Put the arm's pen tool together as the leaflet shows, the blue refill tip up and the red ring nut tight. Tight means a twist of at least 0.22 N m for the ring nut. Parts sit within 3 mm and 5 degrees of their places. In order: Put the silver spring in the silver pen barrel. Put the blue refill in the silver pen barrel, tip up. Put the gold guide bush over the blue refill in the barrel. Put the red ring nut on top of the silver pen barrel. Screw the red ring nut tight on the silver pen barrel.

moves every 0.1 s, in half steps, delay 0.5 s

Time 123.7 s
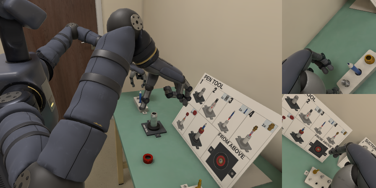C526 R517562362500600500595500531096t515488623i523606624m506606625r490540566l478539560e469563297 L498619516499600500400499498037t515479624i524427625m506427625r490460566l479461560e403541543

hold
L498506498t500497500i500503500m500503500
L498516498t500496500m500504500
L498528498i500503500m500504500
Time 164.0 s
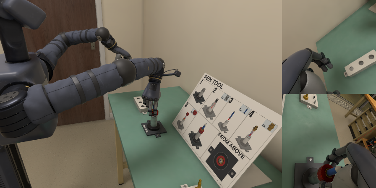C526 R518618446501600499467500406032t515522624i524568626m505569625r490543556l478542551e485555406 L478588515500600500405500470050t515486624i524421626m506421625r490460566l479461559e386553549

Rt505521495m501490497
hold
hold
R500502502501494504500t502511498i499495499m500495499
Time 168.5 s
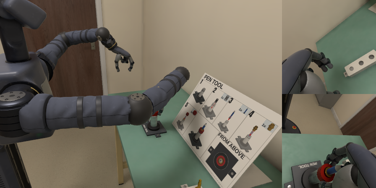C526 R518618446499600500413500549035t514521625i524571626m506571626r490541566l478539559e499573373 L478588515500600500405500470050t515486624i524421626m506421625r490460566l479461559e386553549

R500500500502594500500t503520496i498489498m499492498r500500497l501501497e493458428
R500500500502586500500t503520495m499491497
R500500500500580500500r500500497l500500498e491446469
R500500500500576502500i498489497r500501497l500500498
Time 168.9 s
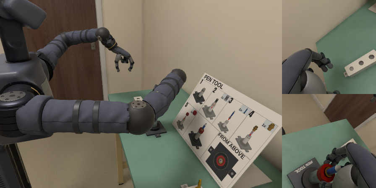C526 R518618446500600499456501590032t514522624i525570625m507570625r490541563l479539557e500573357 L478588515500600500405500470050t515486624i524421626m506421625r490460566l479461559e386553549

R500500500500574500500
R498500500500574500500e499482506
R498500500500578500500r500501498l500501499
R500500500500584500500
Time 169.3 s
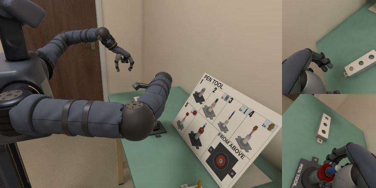C526 R518618446500600500517500598031t514523624i524570626m506569625r490541560l479539554e498563346 L478588515500600500405500470050t515486624i524421626m506421625r490460566l479461559e386553549

R500500500500592500500
R498500502500602500500
R500500502498608500500t504520495r499501499l500501499
R500500502498610500500e497494604
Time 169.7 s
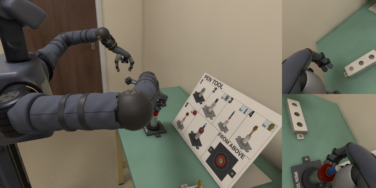C526 R518618446500600500562500579031t513523624i524570625m506569625r490542558l479540552e498557347 L478588515500600500405500470050t515486624i524421626m506421625r490460566l479461559e386554549

R500500502498612500500
R500500502498612500500
R500500502498610500500e480500596
R498500500498610502500e469472594
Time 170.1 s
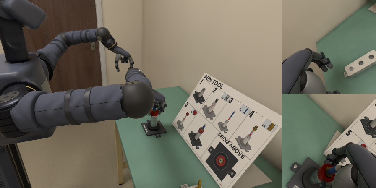C526 R518618446500600501600500507031t513523624i524569625m506569625r490543556l478541551e499556361 L478588515500600500405500470050t515486624i524421626m506421625r490460566l479461559e386553549

R500500502498612502500
R500500502498612500500
R500500500498610502500e472514567
R500502500500610502500t506520495e465490564
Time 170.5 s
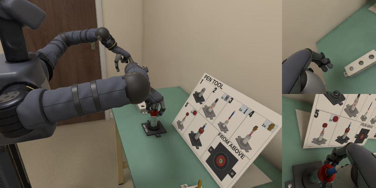C526 R518618446500600501573500432031t513523624i524569625m505569625r490543556l478541551e496557382 L478588515500600500405500470050t515486624i524421626m506421625r490460566l479461559e386553549

R498500502500586502500e471494551
R500498502500542502500
hold
R500500500502502502500
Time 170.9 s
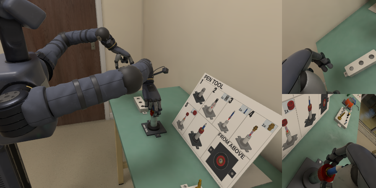C526 R518618446500600500500500400031t513523624i524569625m505569625r490543556l478541551e490558398 L478588515500600500405500470050t515486624i524421626m506421625r490460566l479461559e386553549

hold
hold
R500500502500494502500t502510498i499494499m500496499
R500500500500484502500t499500500i500499500m500499500
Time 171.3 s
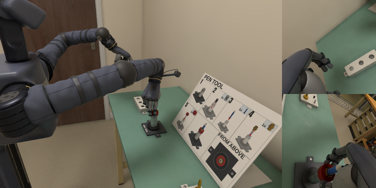C526 R518618446500600499472499404031t514523624i524570625m505569625r490543556l478541551e487557404 L478588515500600500405500470050t515486624i524421626m506421625r490460566l479461559e386553549

R500500500500458502500t500498500i500501500m500501500e511498480
R500500500500430502500t500497500i500503500m500503500e522504458
R500500500500408502500t500497500i500504500m500504500e530512445
R502500502500394500500t500497500e522478442
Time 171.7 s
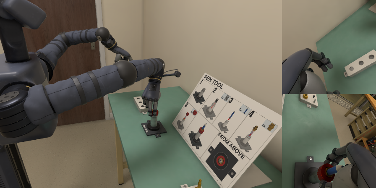C526 R518618446501600500473500404032t514523624i524570626m505569625r490543556l478541551e487557404 L478588515500600500405500470050t515486624i524421626m506421625r490460566l479461559e386553549

R500498502502390500500r500499501l500499501
R498498498500390500500t500499500m501501500r500500503e514452431
R498500498500390500500t501500500m501501500r500499504l501498505e518474420
R500500498500392502500r500498507l501499504
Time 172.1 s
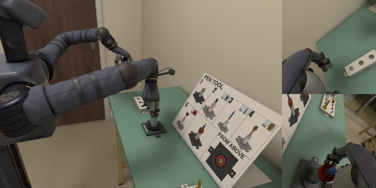C526 R518618446500600500530500405040t514519624i524574626m505573625r490543556l478541551e491557396 L478588515500600500405500470050t515486624i524421626m506421625r490460566l479461559e386553549

R500500498500392502500
R500500500500390500500r500499504l500500502e509492400
R498500500502390500500
R498500498502392502500r500500502l500500502e502512403
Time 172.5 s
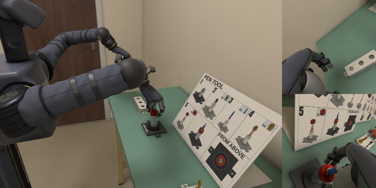C526 R518618446500600500586500449042t514518624i524575626m506575625r490542559l478540553e495549381 L478588515500600500405500470050t515486624i524421626m506421625r490460566l479461559e386553549

R502500498500404502500
R502500500502416500500l501500502
R502502500502422502500e498518460
R502500500500426502500
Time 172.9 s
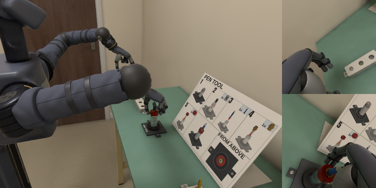C526 R518618446500600500592500539042t515518624i524575626m506575625r490540565l478539557e497548361 L478588515500600500405500470050t515486624i524421626m506421625r490460566l479461559e386553549

R502498500502430502500l500500501
R502500502502432502500e506552489
R502500500500426500500e510584502
R500500500500420500500e511600521 Le502500500
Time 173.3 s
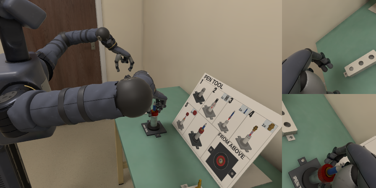C526 R518618446500600499557501582042t515518624i524575626m506575625r490540566l479539559e497552348 L478588515500600500405500470050t515486624i524421626m506421625r490460566l479461559e386553549

R500502500500414500500e509586545
R502502500500406500500
R500502500500396500500
R498500502500392500500
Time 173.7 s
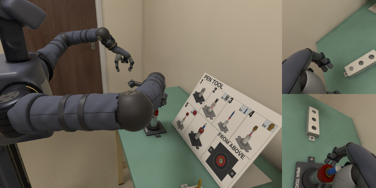C526 R518618446500600499499501600042t515518624i524575626m506575625r490540566l478539559e498563346 L478588515500600500405500470050t515486624i524421626m506421625r490460566l479461559e386554549

R498500502500404500500
R500498500500444500500
hold
R502500498498498498500
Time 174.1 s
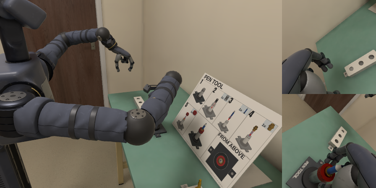C526 R518618446500600500433500574042t515518624i524575626m506575625r490540566l478539560e500576359 L478588515500600500405500470050t515486624i524421626m506421625r490460566l479461559e386554549

R500500498
Rt500505500i500494500m500495500
R500500502500502498500
R500500500500506498500t500505500i499493500m500495500
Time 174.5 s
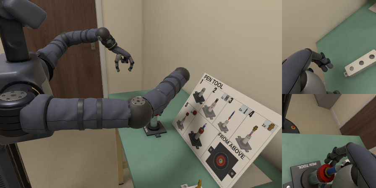C526 R518618446499600501412499547042t515518624i524575626m506575625r490540566l478539560e499576374 L478588515500600500405500470050t515486624i524421626m506421625r490460566l479461559e386554549

R500500498500510500500t500499500i499498500m500495500e502494486
R500500498500522500500t500503499i499497499m500499499
R502500500500552500500t501511498i499494498m500496498r500500498l501500499
R502500500500582500500t502519496i499491498m500493497r500500497l501500497
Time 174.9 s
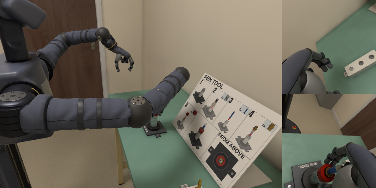C526 R518618446500600500412500548035t515520625i524571626m506571625r490540566l478539560e499576374 L478588515500600500405500470050t515486624i524421626m506421625r490460566l479461559e386554549

R502500498500598500500t502521495i499489497m500492497e500496403
R502500498502600500500i499488497m500491497r500500497l501500497
R500500500502594500500r500500497e493464426
R500500500500586500500i498488497l500500498
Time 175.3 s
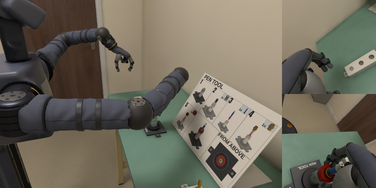C526 R518618446500600499423500564034t515520624i524569626m506570625r490540566l479539559e500576367 L478588515500600500405500470050t515486624i524421626m506421625r490460566l479461559e386554549

R500500500500580500500t503520495r500500497l500500498
R500500500500578500500e496456486
R500500500500578500500t504520495r500501497l500501498e496446501
R500500500500580500500
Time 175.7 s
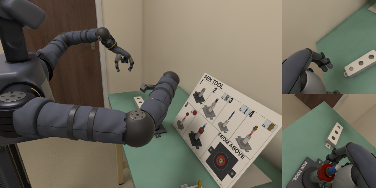C526 R518618446500600500493500600032t514522624i525569625m507569625r490540561l479539555e499572349 L478588515500600500405500470050t515486624i524421626m506421625r490460566l479461559e386554549

R498500500500584500500
R498500500500588500500r500501498l500501498
R498500500500596500500
R498500500498606500500e505486586
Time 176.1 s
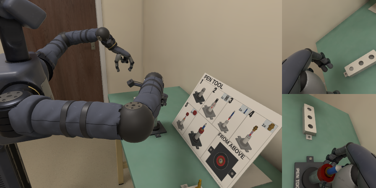C526 R518618446500600500549500587032t514522624i525569625m507569625r490540558l479540553e498562345 L478588515500600500405500470050t515486624i524421626m506421625r490460566l479461559e386554549

R500500502498610500500r500502499l500501500
R500500502498612500500e496500606
R500500500498612500500
R498500500498610500500e483500602
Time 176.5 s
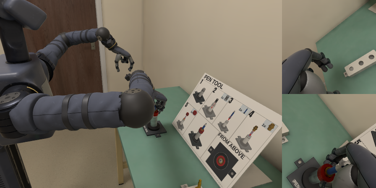C526 R518618446500600501593500537032t514522624i525569625m507569625r490541556l478541551e499559354 L478588515500600500405500470050t515486624i524421626m506421625r490460566l479461559e386554549

R498502502498610502500t505520495m499492498e472474599
R500500502498612502500e467476592
R500498502500612500500
R500500502498610500500e474524571
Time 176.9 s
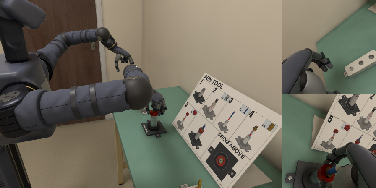C526 R518618446500600501590500457032t514522624i525569625m507569625r490543556l478542551e498558374 L478588515500600500405500470050t515486624i524421626m506421625r490460566l479461559e386554549

R500502500498610502500e468504568
R498502500500604502500e468496559
R500500502502566502500
hold
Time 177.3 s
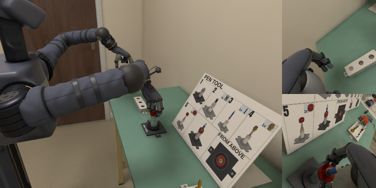C526 R518618446501600500539500408032t514522624i524569625m506569625r490543556l478542551e493556393 L477588515500600500405500470050t515486624i524421626m506421625r490460566l479461559e386554549

hold
hold
R500500500500500500500
hold
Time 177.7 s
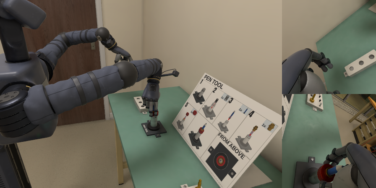C526 R518618446501600499472499404031t514523624i524569626m505569625r490543556l478542551e487557404 L477588515500600500405500470050t515486624i524421626m506421625r490460566l479461559e386554549

hold
Rt506520495i498488497m500491497
Rt505517496i498490497m500493497
R502500500503496504500t502507499i499496499m500497499
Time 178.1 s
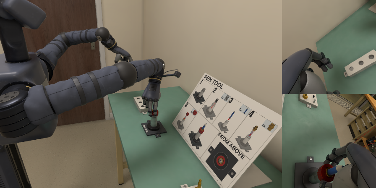C526 R518618446501600499471500404031t514522624i524569625m505569625r490543556l478542551e487557404 L478588515500600500405500470050t515486624i524421626m506421625r490460566l479461559e386554549

R502500502503488504500t499500500i500501500m500501500
R500500500501464504500t499498500i500502500m500502500e508498487
R500502500500436502500t500497500i500503500m500503500e520504469
R498502500500412502500t500496500i500504500m500503500e529512449
R498500500502396502500m500503500
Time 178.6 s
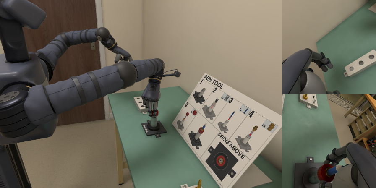C526 R518618446501600499472500404032t515522624i524569625m505569625r490543556l478542551e487557404 L478588515500600500405500470050t515486624i524421626m506421625r490460566l479461559e386554549

R500498500502390500500t500499500i500503500r500499502l500499501
R500498500500390500500i500501500m501501500r500498506l501498505
R498500500500390500500t501501500r500499505l500499503e517468423
R500500500500390500500r500499503l501499505
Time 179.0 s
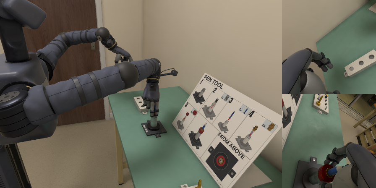C526 R518619446500600500506499400038t514519624i524572626m505572625r490543556l478542551e491558397 L478588515500600500405500470050t515486624i524421626m506421625r490460566l479461559e386554549

R500500498500390500500r500498504l500500503
R498500498500390500500l500500502e509490400
R498500498500390502500l500500502
R500500500500390502500r500500502e502510403
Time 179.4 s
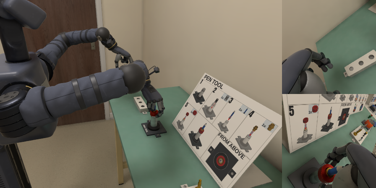C526 R518619446500600500577500437042t514517624i524575626m506575625r490541560l478540554e495552382 L478588515500600500405500470050t515486624i524421626m506421625r490460566l479461559e386554549

R500500500502400502500r500501502l501499502
R502500498502412502500e497516438
R502500498502418502500
R502500500502424502500
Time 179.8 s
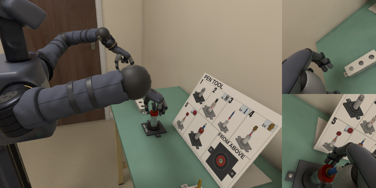C526 R518619446500600499599500515042t515518624i524575626m506575625r490539564l478540557e497550361 L478588515500600500405500470050t515486624i524421626m506421625r490460566l479461559e386554549

R502500502502430502500
R502500502502432502500
R500502500500426500500e509572503
R500500500500420500500e511592519
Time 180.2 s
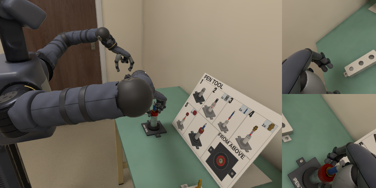C526 R518618446500600499558501582042t515518624i524575626m506575625r490540566l479539560e497553348 L478588515500600500405500470050t515486624i524421626m506421625r490460566l479461559e386554549

R502502500500416500500
R502502500500406500500
R500500500500396500500
R498500502500392500500
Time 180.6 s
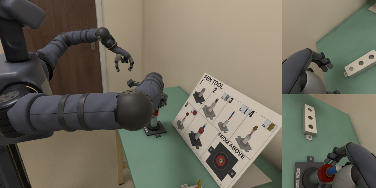C526 R518618446500600500508500600042t515518624i524575626m506575625r490540566l479539560e498563346 L478588515500600500405500470050t515486624i524421626m506421625r490460566l479461559e386554549

R498500502500400500500e494494610
R498498500500438500500
hold
hold
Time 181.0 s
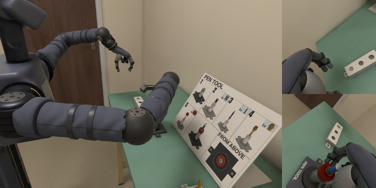C526 R518619446500600500451500587042t515518624i524575626m506575625r490540566l479539560e500575359 L478588515500600500405500470050t515486624i524421626m506421625r490460566l479461559e386554549

R502500498
Rt500505500i500494500m500495500
hold
R500500500500504500500t500505500i500494500m500495500
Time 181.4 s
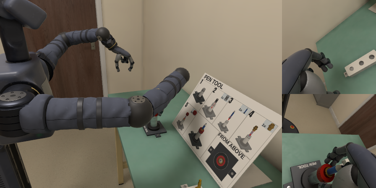C526 R518618446499600501411499546042t515518624i524575626m506575625r490540566l479539560e499574373 L478588515500600500405500470050t515486624i524421626m506421625r490460566l479461559e386554549

R500500498500510500500t500499500i500499500m500495500
R500500498500520500500t500505499i499496499m500498499
R502500500500550500500t502514497i499493498m500495498r500500497l500500498
R502500500500580498500t502521495i498490498m500492497e505500414
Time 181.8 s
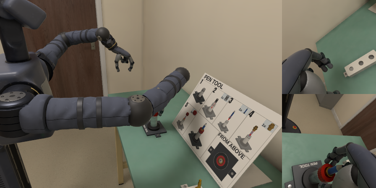C526 R518618446500600500411500546036t515521624i524571626m506571625r490540566l479539560e499574374 L478588515500600500405500470050t515486624i524421626m506421625r490460566l479461559e386554549

R502500498500598498500t503521495r500500497l501500497
R500500498500604500500i498489497m500491497r500500497e494480404
R500500498502598500500i499488497l501500498e493458426
R500500498502586500500r500500497l500500498
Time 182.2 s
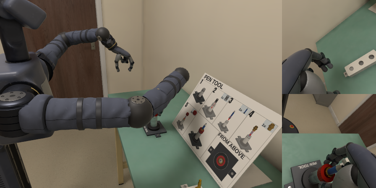C526 R518619446500600500422500563034t515521624i524570625m506570625r490540565l479539559e500575367 L478588515500600500405500470050t515486624i524421626m506421625r490460566l479461559e386554549

R500500498500580500500m499491497l500500498e494450473
R500500500500576500500r499500497l500500498
R500500500500574500500e494444503
R500500500500576500500t503520495r500501498l500501498
